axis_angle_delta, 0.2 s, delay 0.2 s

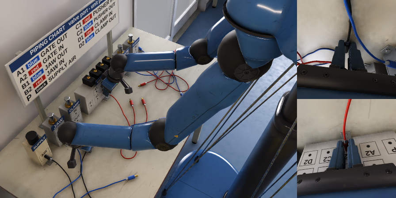R 601 34 53, 34 0 -94, 0 100 0, 12. L 518 299 19, 6 -34 -94, 98 18 0, 13. Base. Camera 41 733 1030, 29 -59 -76, -87 -49 4

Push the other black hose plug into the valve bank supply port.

right position: 0.1 0.0 0.0; rotation: 0.77 -0.63 -0.01 0.5; gripper: 3.4
left position: -0.2 1.0 0.4; gripper: 0.7
base: 0.0 0.0 0.0
